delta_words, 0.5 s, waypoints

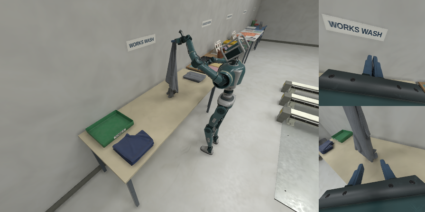R 503 718 1696, -87 49 -7, -8 0 100, 48. L 143 367 1631, -72 24 66, 68 1 74, 4. Base. Camera 1110, -1 62 78, 100 2 0

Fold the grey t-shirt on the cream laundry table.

R right 10 down 55 near 5 tipaway 1 ccw 2 tipright 5 open 6 L right 30 down 70 near 30 tipnear 6 tipright 7 open 2 B500500500
